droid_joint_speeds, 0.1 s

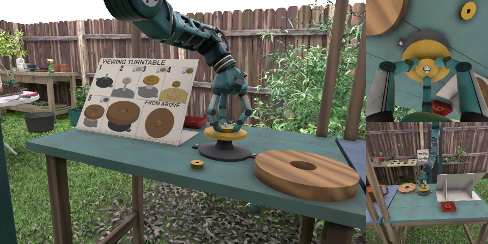R joints 13 21 64 -40 -78 -97, 479 -166 80, 0 0 -100, 1 100 0, 42, tips 0 -29 151, 24 14 151, -27 16 152. Torso joints 843. Base. Camera -187 -343 239, 88 41 -22, 43 -90 3

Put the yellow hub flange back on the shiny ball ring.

[0.00, 0.02, -0.06, 0.00, 0.03, 0.02, 0.81, 0.000, 0.000, 0.000, 0.000, 0.000, 0.000, 0.000, 0.000, 0.000, 0.000, 0.000, 0.000, 0.00]
